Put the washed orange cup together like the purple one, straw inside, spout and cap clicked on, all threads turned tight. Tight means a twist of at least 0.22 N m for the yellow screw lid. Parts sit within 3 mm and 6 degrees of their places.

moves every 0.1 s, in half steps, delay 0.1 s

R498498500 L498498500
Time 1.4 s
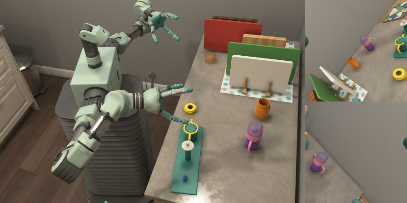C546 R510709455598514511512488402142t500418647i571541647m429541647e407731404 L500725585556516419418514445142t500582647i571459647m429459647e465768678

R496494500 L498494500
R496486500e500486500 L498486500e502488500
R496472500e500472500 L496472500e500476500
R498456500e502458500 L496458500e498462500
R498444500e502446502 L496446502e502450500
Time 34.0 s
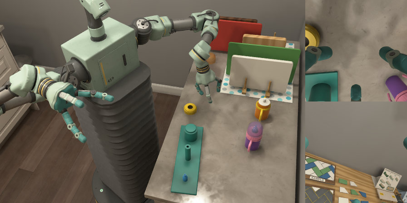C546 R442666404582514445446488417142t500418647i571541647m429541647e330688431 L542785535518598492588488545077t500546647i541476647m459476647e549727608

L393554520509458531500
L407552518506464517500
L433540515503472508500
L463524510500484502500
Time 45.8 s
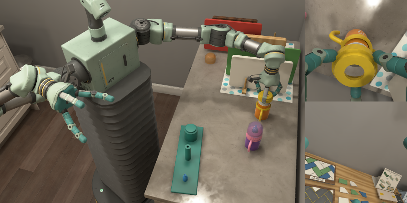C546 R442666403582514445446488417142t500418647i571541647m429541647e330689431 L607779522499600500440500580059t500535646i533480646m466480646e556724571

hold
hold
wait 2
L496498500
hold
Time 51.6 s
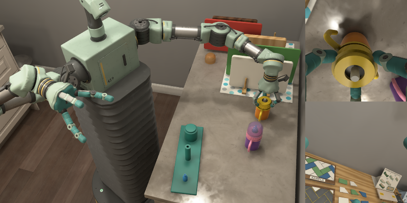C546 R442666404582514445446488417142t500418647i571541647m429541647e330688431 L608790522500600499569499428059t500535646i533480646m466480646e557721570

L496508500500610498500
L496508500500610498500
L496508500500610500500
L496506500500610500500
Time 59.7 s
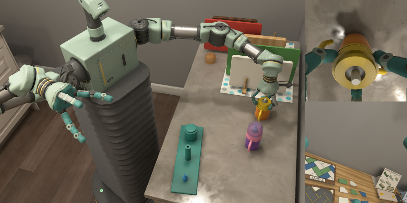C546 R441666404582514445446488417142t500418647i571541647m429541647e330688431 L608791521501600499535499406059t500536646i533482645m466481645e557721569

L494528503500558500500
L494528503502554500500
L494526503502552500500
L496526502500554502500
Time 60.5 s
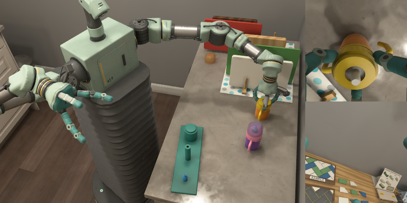C546 R441666403582514445446488417142t500418647i571541647m429541647e330688431 L608791521501600499469499405059t500535645i533481645m466481645e557720569

L494528505500554500500
L496528504500552502500
L496530504500552502500
L496530504502552500500
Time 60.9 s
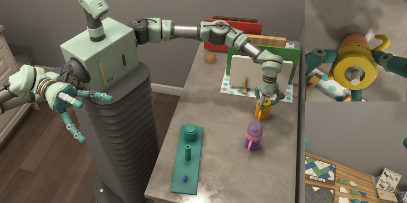C546 R441666404582514445446488417142t500418647i571541647m429541647e330688431 L608791521501600499441500419059t500535645i533481645m465481645e557719569

L495528507502552500500
L495528507500552500500
L497530508500554502500
L497530510500554502500
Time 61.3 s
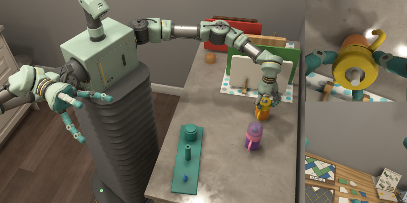C546 R441666403582514445446488417142t500418647i571541647m429541647e330688431 L607791521501600499419500441059t500535645i531479645m464482645e557719569

L499530510502552500500
L499530510502536500500
hold
L504502504500500500500
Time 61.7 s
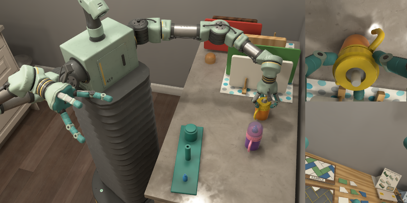C546 R441666403582514445446488417142t500418647i571541647m429541647e330688431 L607791521501600499407501463059t500535645i529479645m462484645e557718569

hold
hold
hold
Lm536517486
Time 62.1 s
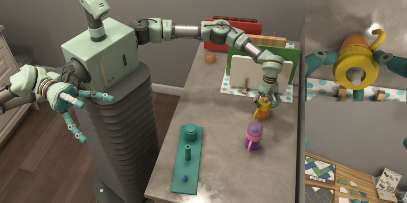C546 R442666403582514445446488417142t500418647i571541647m429541647e330688431 L608791521500600499408500462059t500535645i530480645m463483645e557718569

Lt500477492i472518487m532516488
L498500502t500489497i486508496m515508497
L500496502t500501500i500500501m500500501
L500494502t500502500i501500500m499499500
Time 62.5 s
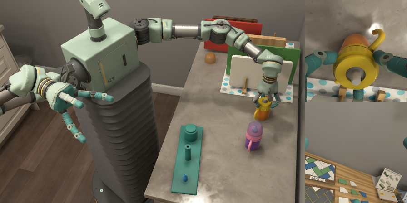C546 R442666403582514445446488417142t500418647i571541647m429541647e330688431 L608791521501600499407501462060t500536646i531479646m462483646e557718569

Lt500503500i502499500m498499500
Lt500503500i503499500m498498500
Lt500507500i506497500m496496500
L496478502i506498500m498495500
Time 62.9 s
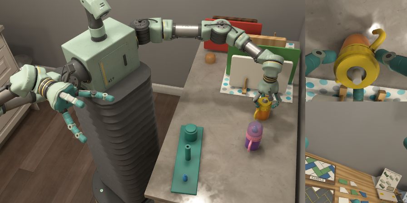C546 R442666404582514445446488417142t500418647i571541647m429541647e330688431 L608791521501600499407500462067t500540646i534478646m460481646e557717569

L496456500t500499501i500502501m503498501
L487436493498494498500t500489501i491507501m511504501
L472430481498486496500t500489501m511505501
L448438461493476491500t500488500i490507500m511506500
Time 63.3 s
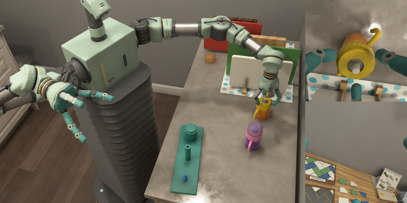C546 R442666404582514445446488417142t500418647i571541647m429541647e330689431 L607783520502600498408501461061t500537647i532481647m464480647e557714571

L424452444488468483500t500488500i489507500m511506500
L406466432481462476500t500488500i490506500m511506500
L393474421473458471500t500495500i495503500m510506500
L384482416462454468500t500497500i496502500m505503500
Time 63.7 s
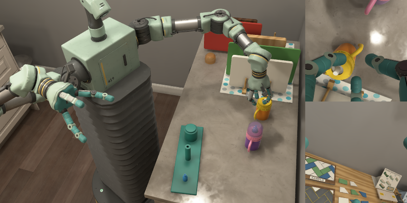C546 R442666404582514445446488417142t500418647i571541647m429541647e330689431 L594775510514599492418507443032t500522647i521488647m477487647e557709578

L375488409455454473500t500498499i497502499m502501499
L373492405452454481500t500493497i491505496m506503496
L371496403453454495500t500499500i499500500m502501500
L373500401459456508500m500500501
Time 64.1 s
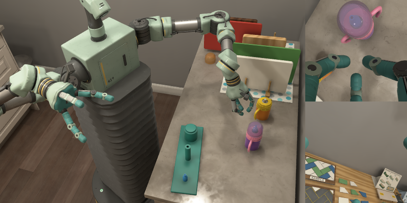C546 R442666404582514445446488417142t500418647i571541647m429541647e330688431 L573773493534590474438501422020t500518645i515492645m483490645e557712580

L375504401464456520500
L377508401469458530500
L377512403472458535500i501500500
L377516405476458537500
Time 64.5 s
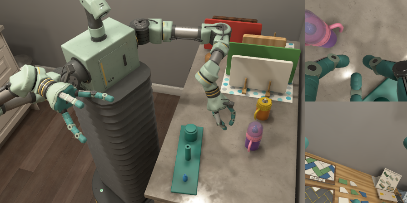C546 R442666403582514445446488417142t500418647i571541647m429541647e330688431 L551774474532588463462476411024t500520646i517490647m482490646e556719565

L377520405480458540500
L379524404484458542500
L381530404491458543500e449546385
L383540406496458539500e443530383
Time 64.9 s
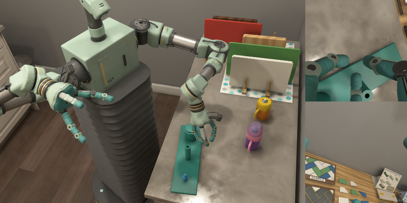C546 R442666403582514445446488417142t500418647i571541647m429541647e330688431 L529778457520590460494460408024t500520646i518490647m482490646e551728545

L392548413497458532500e438520388
L403552424499460526500e439514402
L427546443498468518500e448512425
L452536465499478512500e462504448
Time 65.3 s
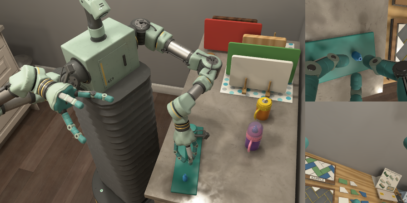C546 R442666403582514445446488417142t500418647i571541647m429541647e330688431 L510787441511592463525462411024t500520646i518490647m482490646e541733525

L476520484499488506500e479502472
hold
hold
hold
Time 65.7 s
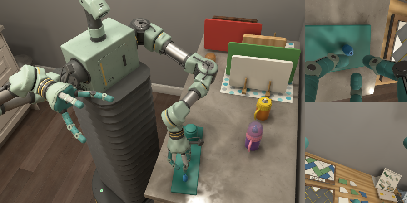C546 R442666403582514445446488417142t500418647i571541647m429541647e330688431 L505791437511593464533463413024t500520646i518490647m482490646e536733519

hold
hold
hold
hold
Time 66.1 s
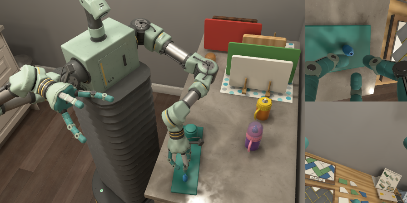C546 R442666403582514445446488417142t500418647i571541647m429541647e330688431 L505791437511593464533462413024t500520646i518490647m482490646e536733519

hold
L504502502508500503500
L506510499521500506500
L509520493535500510500
L509528489543500511500
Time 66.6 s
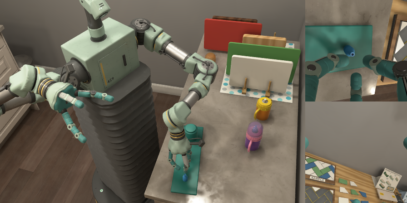C546 R442666404582514445446488417142t500418647i571541647m429541647e330688431 L506792437509594468533467412024t500520646i518490647m482490646e535732518

L509532487544500513500
L505532491538500512500
L504532496525500507500
L502532502512500503500t500496500i496502500m503502500
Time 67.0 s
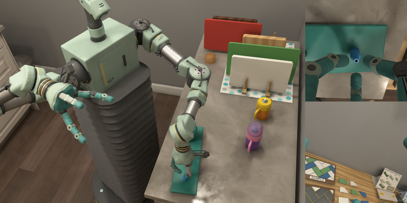C546 R442666403582514445446488417142t500418647i571541647m429541647e330688431 L507798435502600494535494406024t500520646i518490647m482490646e526730507

L502522504504500502500t500495500i495503500m504502500
Lt500495500m504502500
L500500504500500500500t500495500i495503500m504502500
Lt500495500i495503500m504502500
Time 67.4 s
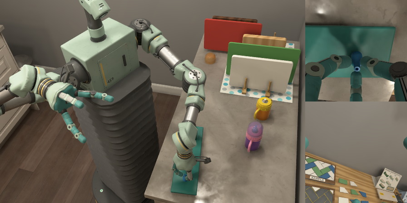C546 R442666404582514445446488417142t500418647i571541647m429541647e330688431 L508803435500600500535500406016t500515647i514492647m486492646e522732504

Lt500495500i495503500m504503500
Lt500495500i495503500m504503500
Lt500501500i495503500m500501500
Lt500489494i485508490m514509491
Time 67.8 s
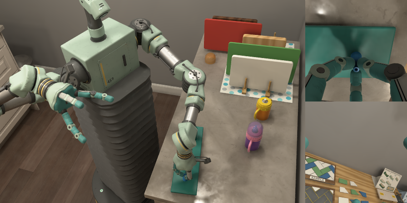C546 R442666403582514445446488417142t500418647i571541647m429541647e330688431 L507803435500600500535500406007t500510647i509495648m489493647e522732504

Lt500478485i473515477m528516478
Lt500475484i472516475m530516476
Lt500479487i476514480m527515479
Li477513481
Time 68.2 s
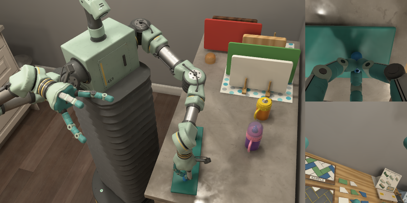C546 R442666403582514445446488417142t500418647i571541647m429541647e330688431 L507803435500600500535500406002t500509646i506497646m489494646e522732504

hold
hold
L501474506
L507450509498498500500
L525422523492494497500
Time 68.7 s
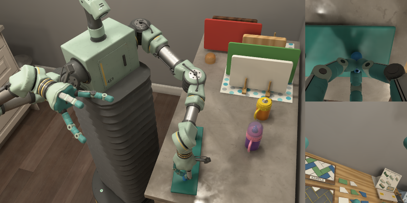C546 R442666403582514445446488417142t500418647i571541647m429541647e330688431 L507801436500600500535500406002t500509646i506497646m489494646e522731504

L543412542485490494500
L567412565473486489500
L585422583464484486500e604478622
L601434598458482480500e603494648
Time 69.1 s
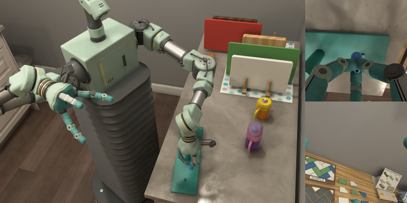C546 R441666403582514445446488417142t500418647i571541647m429541647e330688431 L516787442505599489540488409002t500509646i506497646m489494646e533723513

L606446603457482476500t499479486i475514479m529517476
L608456603461482476500t499476484i472516475m532519472
L608464603471482477500t499480487i477513481m527517478
L610470603482482480500
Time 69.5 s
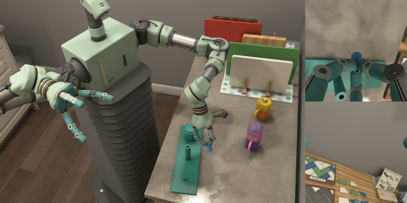C546 R442666404582514445446488417142t500418647i571541647m429541647e330688431 L536777459521592466546460421002t500509646i506497646m490494646e550722541

L614474602492480485500t499480487
L616478602499480490500t499480487
L618480602506480495500
L618484604512480501500
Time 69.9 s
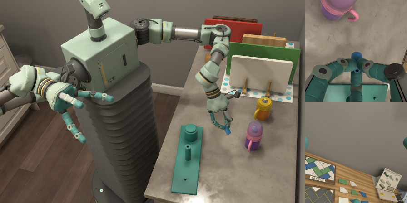C546 R442666403582514445446488417142t500418647i571541647m429541647e330689431 L556773477533587464551451429002t500509646i506497646m489494646e556720564

L620486604517480508500
L620488602522482520500
L619490600527482529500t499479486i475514479m529518476
L615494596528482537500t499476484i472515475m532519472
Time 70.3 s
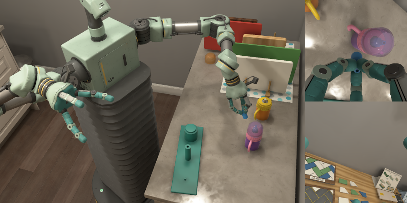C546 R442666404582514445446488417142t500418647i571541647m429541647e330689431 L578771496530593478563463431002t500509646i506497646m489494646e557717578

L611496593526484539500t499473481i470517471m534521468
L604500587522484538500t499472480i468518469m535521466
L602504584518486532500t499473480i469518470
L589508575513488523500t499473480
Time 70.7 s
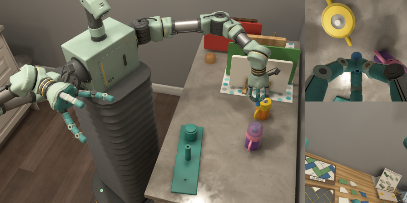C546 R442666404582514445446488417142t500418647i571541647m429541647e330688431 L597771512508600495575490435002t500508645i505497645m489494646e557712578

L567514559507490513500t499474482i471516473m534521468
L541514540t499479487i476513480m529518476
Lt499481488i478512482m527517478
Lt498481488
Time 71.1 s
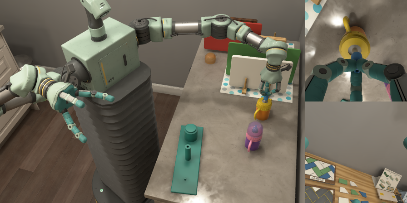C546 R442666404582514445446488417142t500418647i571541647m429541647e330689431 L609774522500600500579500439002t500509645i506497646m489494646e557711571

Lt498480488
L498498502t498480488
Lt498480488
L498500504498498502500t498480487
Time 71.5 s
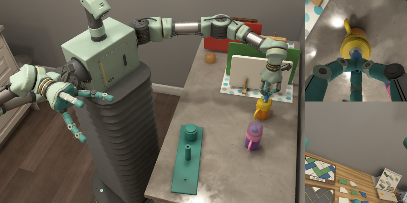C546 R442666404582514445446488417142t500418647i571541647m429541647e330689431 L609774522500600500579500439002t500509646i506497646m489494646e557712571

L495502507492500505500t498480487
L495504507490500505500t498480487
L495508507t498480487m528518477
L496510502t498480488i478512483
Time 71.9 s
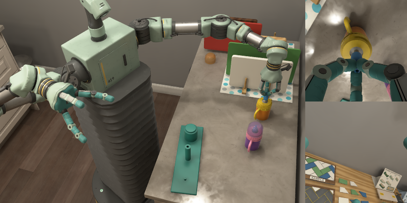C546 R442666404582514445446488417142t500418647i571541647m429541647e330689431 L609775522498600496579500439002t500509646i506497646m489494646e557713572

L496510502t498480488
L498510500t498480488
L498512500t498480488
L498512502t498480487
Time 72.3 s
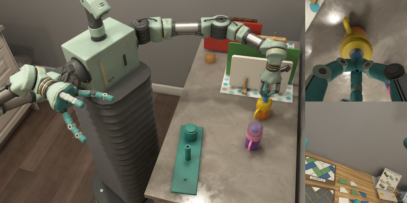C546 R442666404582514445446488417142t500418647i571541647m429541647e330689431 L608777522498600496579499439002t500509646i506497646m489494646e557714572

L498512502t498480487
L498510502t498480487
L496510502t498480487m528518476
L496510502t498480487
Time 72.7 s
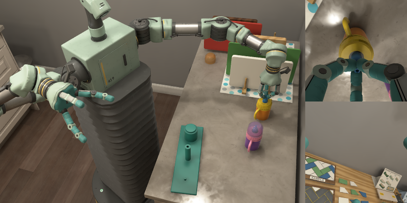C546 R442666404582514445446488417142t500418647i571541647m429541647e330689431 L609780522498600496579499439002t500509646i506497646m489494646e557715572

L498498502t498477485i475514480m531519472
Lt498476484i474514478m532520470
Lt498476484
L498498502t498476484
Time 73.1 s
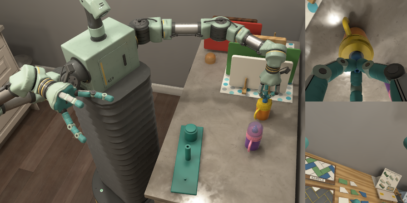C546 R442666404582514445446488417142t500418647i571541647m429541647e330688431 L609780522498600496579499439002t500509646i506497646m490494646e557715572

Lt498476484
Lt498476484
Lt498476484m533520470
L498504502t498476484i474514479
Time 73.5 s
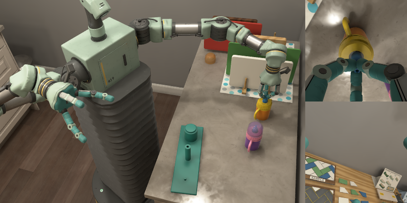C546 R442666404582514445446488417142t500418647i571541647m429541647e330688431 L609780522498600496579499439002t500509646i506497646m490494646e557715572

L498508502t498476484
L496514502t498475483i473515477m534521468
L496520502t498472480i470517473m536522463
L498524502t498472480
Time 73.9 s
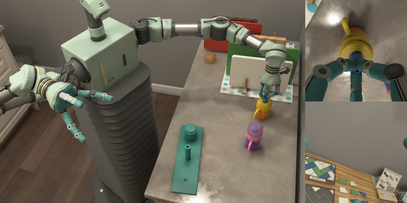C546 R441666404582514445446488417142t500418647i571541647m429541647e330688431 L608780522498600495579499439002t500509645i506497645m490494646e557716572

L498528502t498473480m535522465
L498528500t500472480i468518468m535520469
L498530502
hold
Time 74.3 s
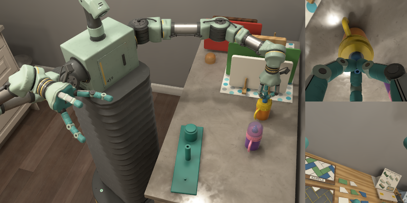C546 R441666404582514445446488417142t500418647i571541647m429541647e330688431 L608780522499600495579498439002t500508645i506497645m490494646e557716572

L498530502
hold
hold
L498508502
L500490502
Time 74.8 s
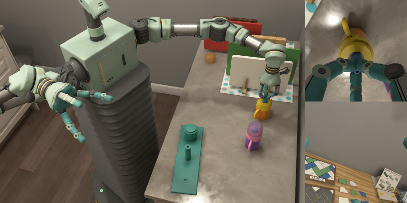C546 R441666404582514445446488417142t500418647i571541647m429541647e330688431 L608780522498600495579498439002t500508645i506497645m490494646e557716571

L500488502
hold
L496490504t500477485i473516476m530518475
Lt500481488i476513481m526516480
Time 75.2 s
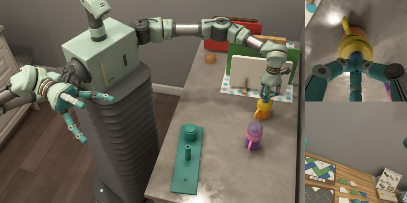C546 R443667403582514445446488417142t500418647i571541647m429541647e330688431 L609780522497600496579500439002t500508645i506497645m490494646e557715571

hold
Lt500480488
hold
hold
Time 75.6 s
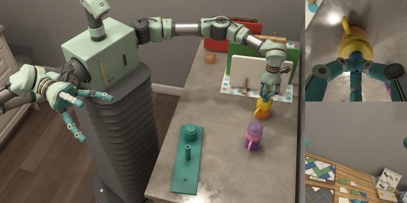C546 R442666404582514445446488417142t500418647i571541647m429541647e330689431 L609779522498600496579499439002t500509645i506497645m490494646e557715572

hold
hold
L494496503
hold
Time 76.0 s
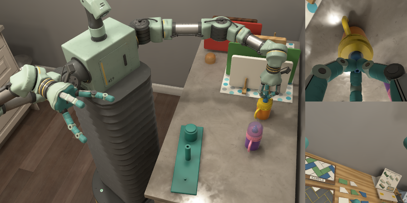C546 R442666404582514445446488417142t500418647i571541647m429541647e330688431 L609779522498600496579499439002t500509646i506497645m490494646e557715572

hold
hold
hold
L498500502498500498500t500483490i480511485m522513484
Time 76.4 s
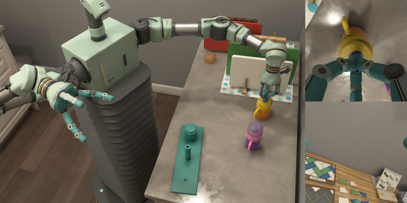C546 R442666404582514445446488417142t500418647i571541647m429541647e330689431 L608779522498600496579499439002t500509646i506497645m490494646e557715572

L498504502t500493497i492505495m509505495
L496502504498498498500t500501500i501500500m499500500
L496500502t500502500i502499500m499499500
Lt500503500i502499500m498499500
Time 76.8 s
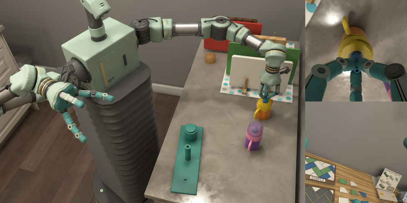C546 R442666404582514445446488417142t500418647i571541647m429541647e330689431 L608780522499600495579498439006t500511646i508496646m488493647e557715573

L498496500t500503499i503498499m497498499
L498476502t500505500i506496500m496498500
L496450504
L493420513500502496500t500511500i511493501m491495500
